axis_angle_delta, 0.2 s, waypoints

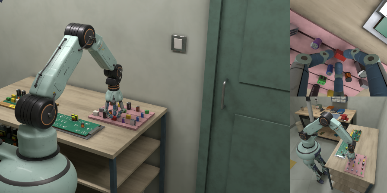R 541 12 45, 0 0 -100, -2 100 0, 24, tips 0 -20 146, 17 10 146, -17 10 147. Base. Camera -924 -955 918, 81 43 -40, 47 -88 1

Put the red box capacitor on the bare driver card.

position: 0.0 0.0 -1.0; rotation: 0.34 0.47 -0.81 0.6; gripper: 2.4; index: 0.0 0.0 0.0; middle: -0.1 0.0 0.0
base: 0.0 0.0 0.0
